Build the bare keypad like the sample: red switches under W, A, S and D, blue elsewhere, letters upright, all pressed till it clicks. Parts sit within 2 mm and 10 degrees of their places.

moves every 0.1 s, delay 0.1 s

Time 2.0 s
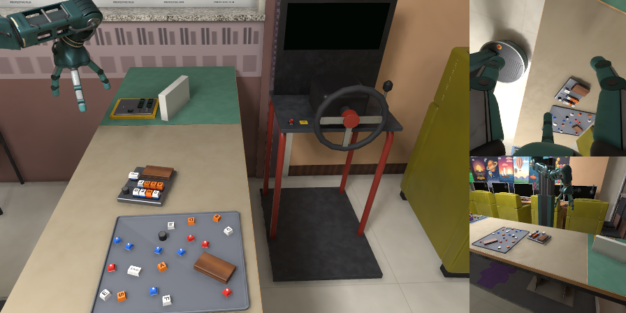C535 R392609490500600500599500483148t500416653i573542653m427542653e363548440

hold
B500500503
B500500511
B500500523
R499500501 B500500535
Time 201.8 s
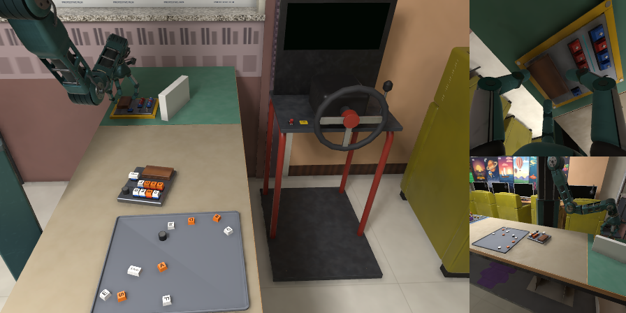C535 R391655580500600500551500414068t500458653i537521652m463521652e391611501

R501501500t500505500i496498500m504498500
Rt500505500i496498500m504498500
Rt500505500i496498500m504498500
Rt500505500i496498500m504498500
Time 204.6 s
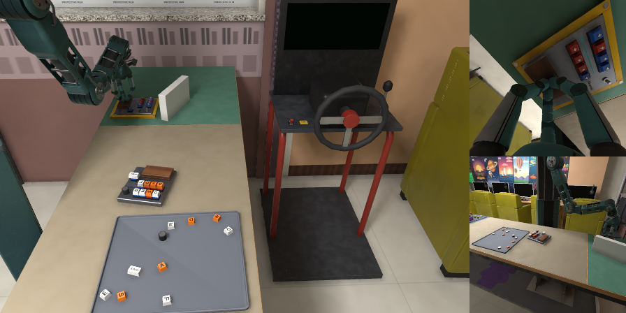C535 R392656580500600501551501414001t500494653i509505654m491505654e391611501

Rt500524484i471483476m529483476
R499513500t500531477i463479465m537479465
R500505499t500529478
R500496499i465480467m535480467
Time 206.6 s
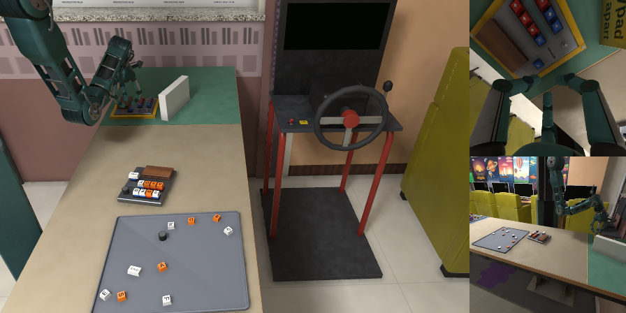C535 R403649554500600501543501410030t500476652i520512653m480512653e392618483

R525501437499510500500i499500500m501500500
R524501437499511500500
R523501436499513500500
R523501436499515500500t500501501
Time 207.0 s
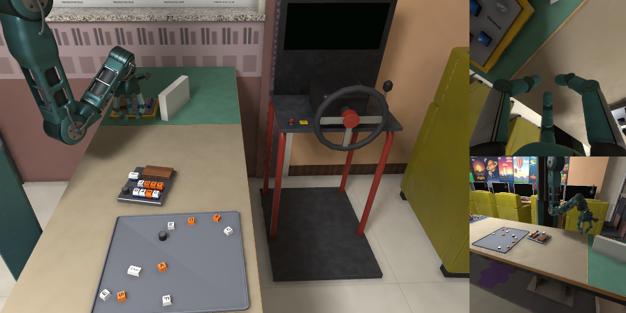C535 R412649529499600501530502405029t500477652i520511653m480512653e386621464

R523501436498518499500i499499500m501499500
R523501436498521499500
R523501436498525500500t500501500
R524501436499528500500
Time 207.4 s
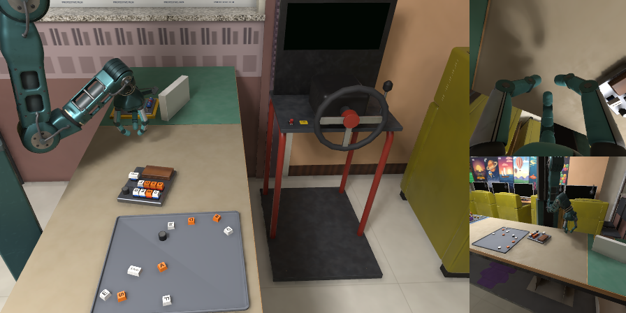C535 R421649502499600501504501400027t500478653i519511653m481511653e373620453

R524501436499531500500
R524501436498533499500
R522501435498535500500
R520501434498535500500
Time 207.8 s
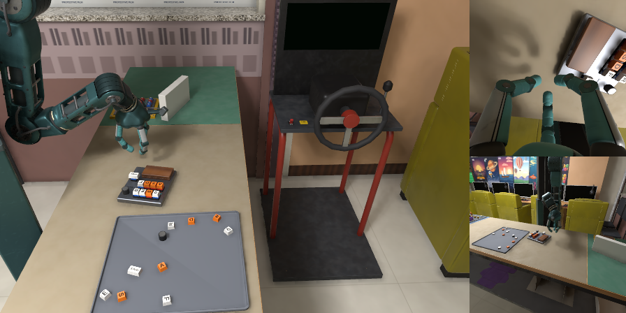C535 R430649477500600502461501408026t500479653i519511653m481511653e363618461

R520501433498534500500
R521501434498531500500
R522501434498527500500
R522501434498523500500
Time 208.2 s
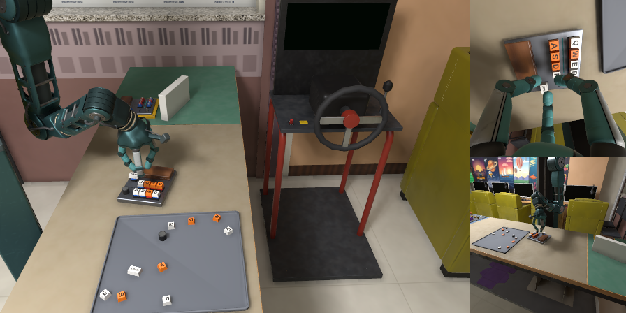C535 R438650450500600501424501435026t500479653i519511653m481511653e372620469

R522500434499520500500
R523500434499517500500
R523500434499514500500
R523500435499511500500
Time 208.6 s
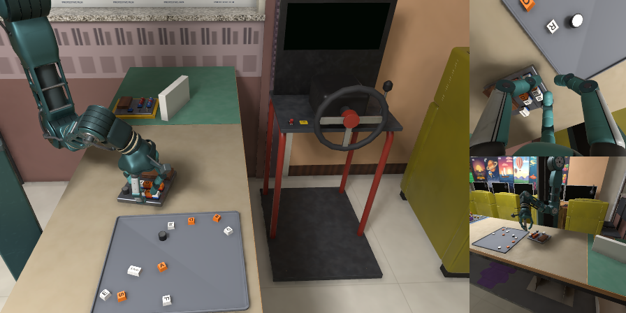C535 R446650424500600501410500457026t500479653i519511653m481511653e387621460

R523500435499509500500
R524500435499507500500
R524500435499506500500
R525499436498505499500
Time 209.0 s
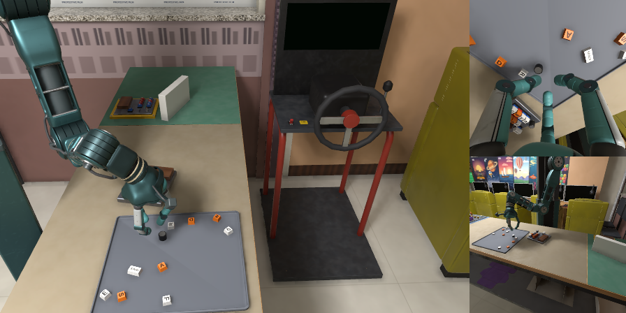C535 R455650397499600501405500468026t500479653i519511653m481511653e400618442

R525501437498504499500
R525503439499503500500
R522506447499502500500
R518507458499502499500
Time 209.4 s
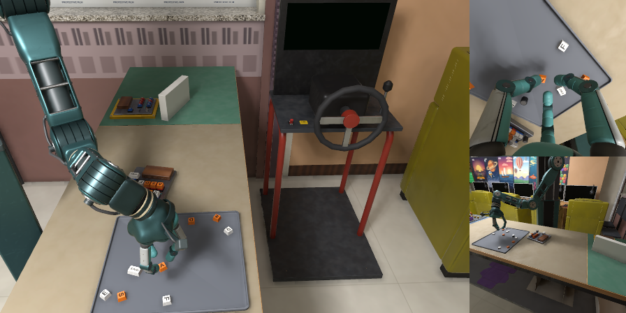C535 R464651372499600501404499473026t500479653i519511653m481511653e411608423

R512510471
R509512480
R506513488
R503510494
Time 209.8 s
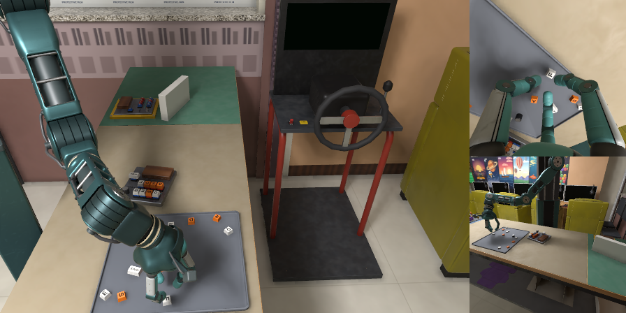C535 R469655361500600501403500475026t500479653i519511653m481511653e416598412

R501507499
R501504500
hold
R500501500
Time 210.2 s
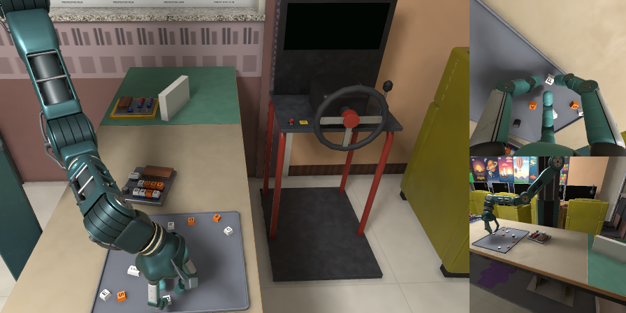C535 R469658360500600500403500475026t500479653i519511653m481511653e417597411

hold
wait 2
R499505501t500503500i497499500m503498500
R499510501t500504498i496498498m504498498
R499512501t500502500i498499500m502499500
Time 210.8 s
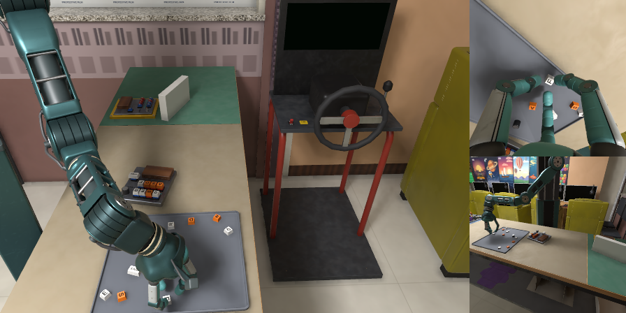C535 R469659360500600500403500475025t500479653i518511653m482511653e417597411

R500509500500501500500
R500506500
R500503500
R500501500
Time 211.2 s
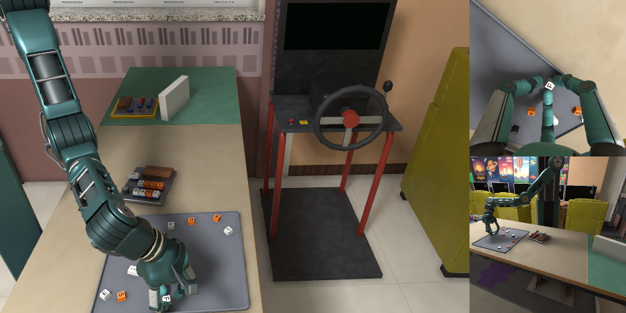C535 R469663360500600500403500475021t500481653i516509653m484510653e417597411

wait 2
Rt500503500i497498500m503498500
Rt500505500i495497500m505497500
Rt500506500
Rt500506500i499500500m501500500
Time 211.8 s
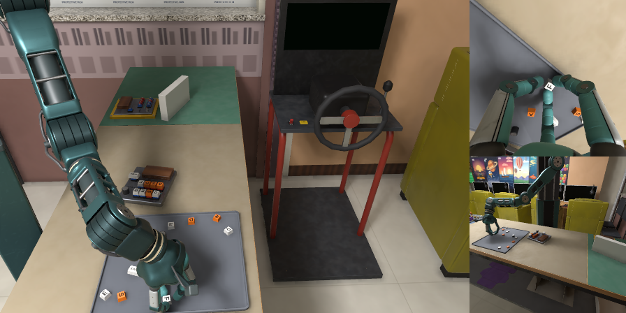C535 R469663360500600500403500475017t500484653i515508653m485509653e417597411

Rt500506500i500500499m500500499
R500501500t500506500
Rt500506499
Rt500502498i495497498m505497498
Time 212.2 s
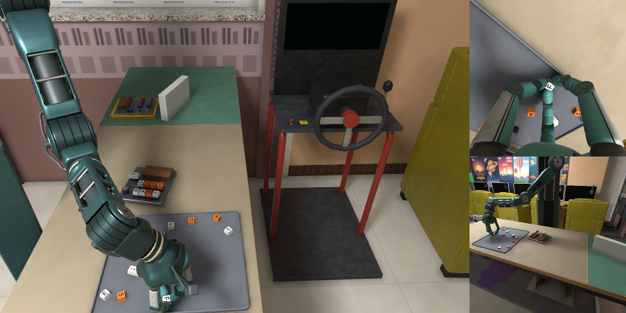C535 R469663360500600500403500475013t500491653i515509653m485509653e417597411

Rt500502497i492495496m508495496
Rt500501498
Rt500502499i493496497m507496497
Ri493497498m507497498
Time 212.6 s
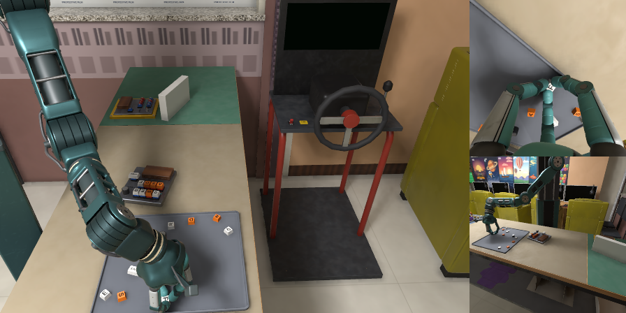C535 R469663360500600500403500475009t500493651i513508652m486508652e417597411

Ri493497498m507497498
R500499500i493497497m507497497
R500498500i493497497m507497497
R500495500i493497497m507497497
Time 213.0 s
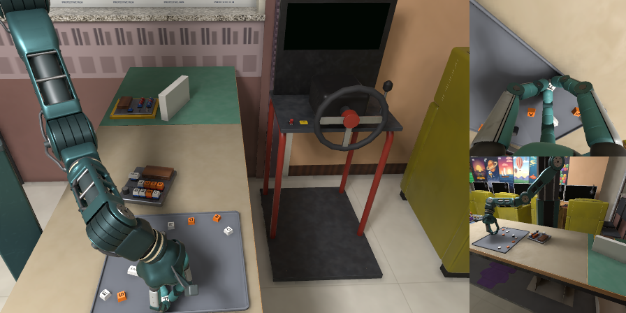C535 R469663360500600500403500475009t500493651i513508653m487508653e417597411

R500492500i493497497m507497497
R501488501499499500500i493497497m507497497
R504481507499496500500i493497497m507497497
R511475514498492499500i493497497m508497497
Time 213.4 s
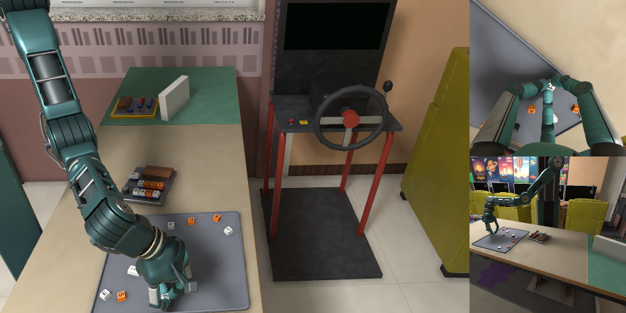C535 R469660360500600500403500475009t500493651i513508653m487508653e417597411

R523475526495482497500i492498497m508497497
R533479535492472495500t500501500i492498497m508497497
R539486538488464494500i492498496m508498496
R540492534485461493500i492498496m508498496
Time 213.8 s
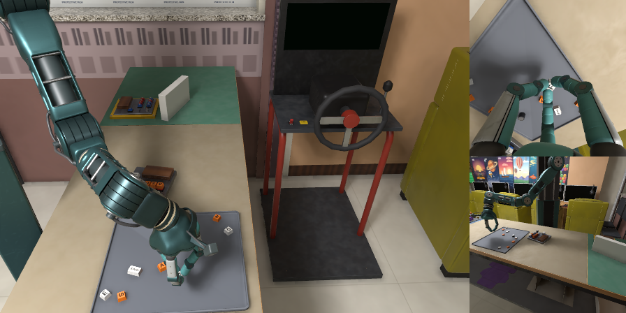C535 R478651369505600493412501453009t500493652i513508653m487508653e420600417

R539497529482459492500i492498496m508498496
R537498525481460492500i492498496m508498496
R535498525479461492500i492498497m508498497
R534498526478461493500i492498497m508498497
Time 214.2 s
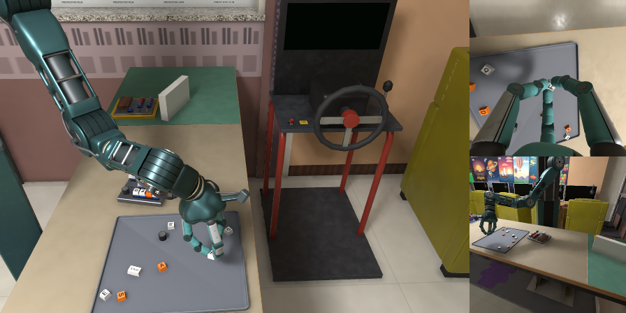C535 R494648381523594476450491414009t500493652i513508653m487508653e425602424

R529499532478460496500i492498497m508498497
R524499537479460499500i492498496m508498496
R519499542479460501500i492498496m508498496
R515499544479460502500i492498496m508498496
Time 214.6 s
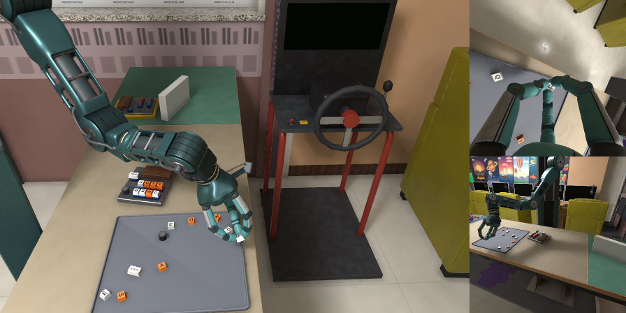C535 R507647393545584468501464407009t500493652i513508653m487508653e428603432

R512499547478460502500i492498497m508498497
R509500549478460502500i492498497m508498497
R504499552478460502500i492498497m508498497
R500499555478460503500t500501500i492498497m508498497
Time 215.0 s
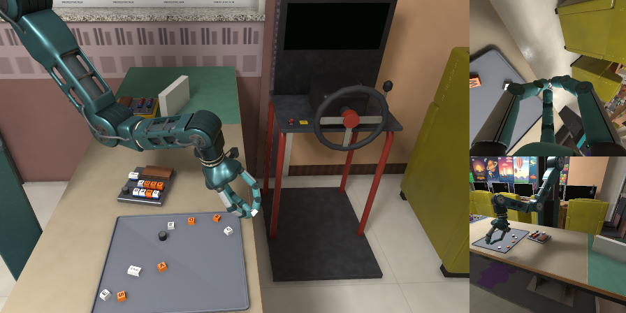C535 R513647412560576473549440437009t500493652i513508652m487508653e429607442

R494500558478460503500i492498497m508498497
R490500560478460503500i492498497m508498497
R483500561478461503500t500500499i492498496m508498496
R478500561479460503500i492498496m508498496
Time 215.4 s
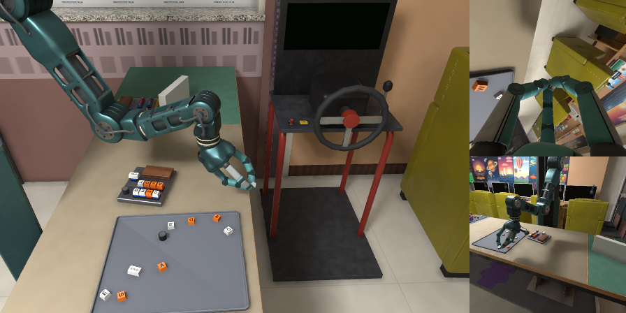C535 R512647435568572487572431494009t500493652i513508653m487508653e423612454

R472501561480460503500i492498496m508498496
R469501560481460503500i492498497m508498497
R466500559482460502500i492498497m508498497
R464500557482460501500t500501500i492498497m508498497
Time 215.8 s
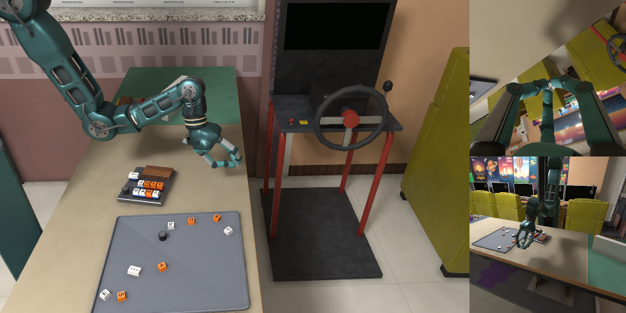C535 R502647461567574504562441552009t500492651i513508652m487508652e412617464

R460501555483460501500i492498496m508498496
R457501553484460500500i492498496m508498496
R455501551485460500500i492498497m508498497
R453500548486460500500i492498497m508498497
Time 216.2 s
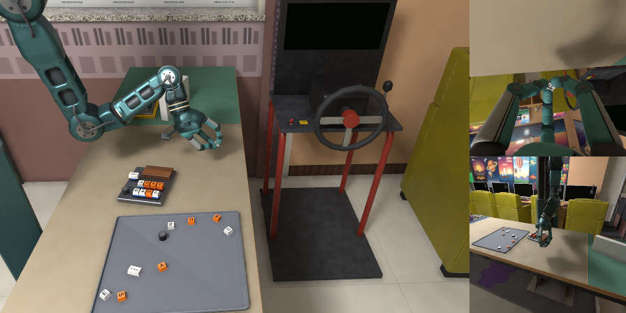C535 R486647484558578521522460589009t500492652i513508652m487508652e399620467

R450500546486460500500i492498497m508498497
R447501543486460500500i492498497m508498497
R446501541487459500500i492498497m508498497
R444501538487459501500i492498497m508498497
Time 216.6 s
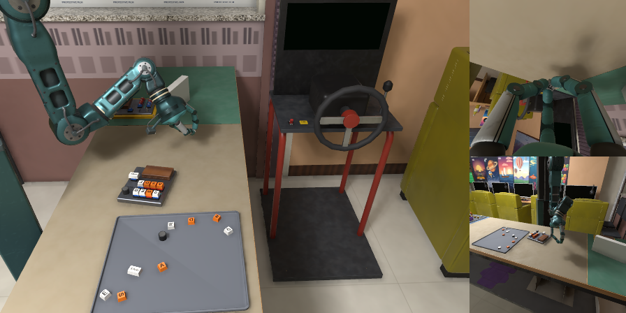C535 R465647504543584533469480593009t500492652i513508653m487508653e388621464

R443501536487459501500i492498497m508498497
R441502535486459502500i492498496m508498496
R441501534486461503500i492498496m508498496
R441501536486464504500i492498496m508498496
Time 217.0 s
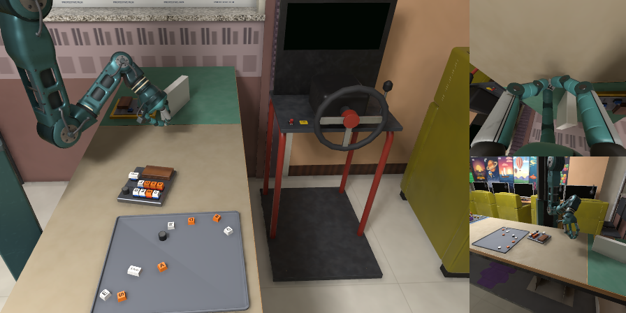C535 R442648519522592533423495563009t500492652i513508653m487508653e384621460

R443502540486468504500i492498497m508498497
R447502545485470504500i492498497m508498497
R455502553484474503500i492498497m508498497
R465502560484479503500i492498497m508498497
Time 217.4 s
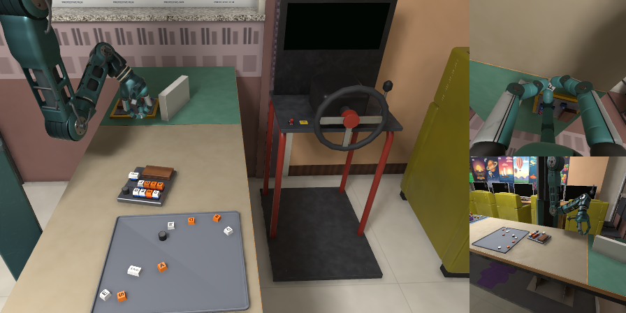C535 R418649535505598519402501521009t500492652i513508653m487508653e387621469

R478502565488486502500i492498497m508498497
R490501565493491501500i492498497m508498497
R499502555497496501500i492498497m508498497
R504502542499499501500i492498496m508498496
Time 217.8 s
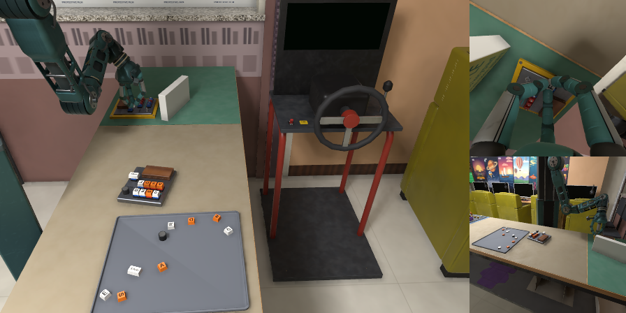C535 R408650559501600501400501498009t500492652i513508653m487508653e387614496

R507504530i492498496m508498496
R506505523i492498496m508498496
R504507513i492498497m508498497
R501507505i492498497m508498497
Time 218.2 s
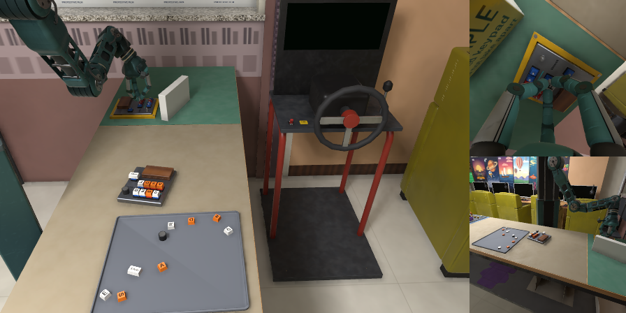C535 R410651573500600500400500497009t500492652i513508652m487508652e388607509

R501506501500500500500i492498497m508498497
R500504500i492498497m508498497
Ri492498497m508498497
R500501500i492498497m508498497
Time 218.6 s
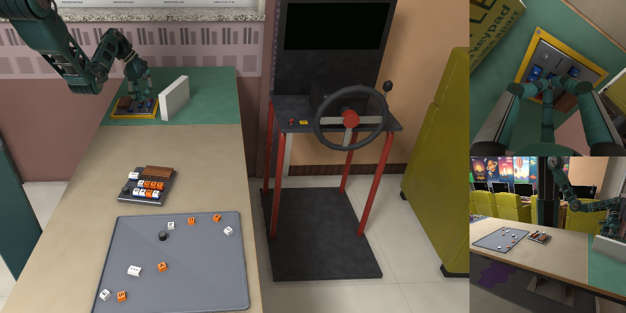C535 R410654575500600499400500497009t500492652i513508653m487508653e388606510

Ri492498496m508498496
Ri492498496m508498496
Ri492498496m508498496
Ri492498497m508498497
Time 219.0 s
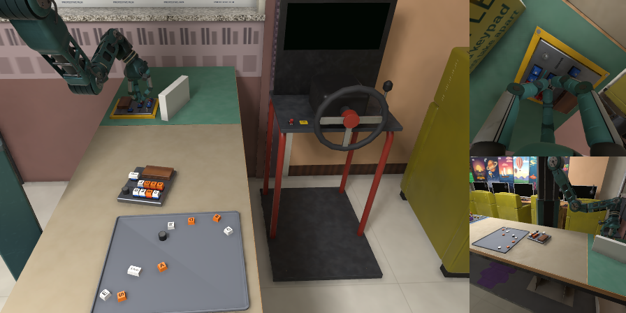C535 R410654575500600500400500497009t500492652i513508652m487508652e388607509

Ri492498497m508498497
Ri492498497m508498497
R500500499i492498497m508498497
R499501498501499500500i492498497m508498497
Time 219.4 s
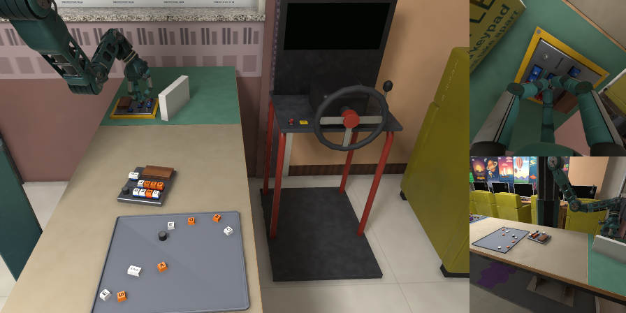C535 R410654575500600500400500497009t500492652i513508653m487508653e388607509

R498502498i492498497m508498497
R498504499i492498497m508498497
R499505499i492498496m508498496
R500506499i492498496m508498496
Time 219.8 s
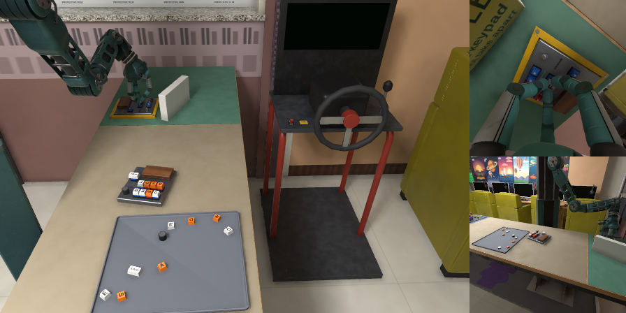C535 R410655574500600501400500496009t500492652i513508653m487508653e388607508

R500505500i492498496m508498496
R500504500i492498497m508498497
R500503500i492498497m508498497
R500502500i492498497m508498497
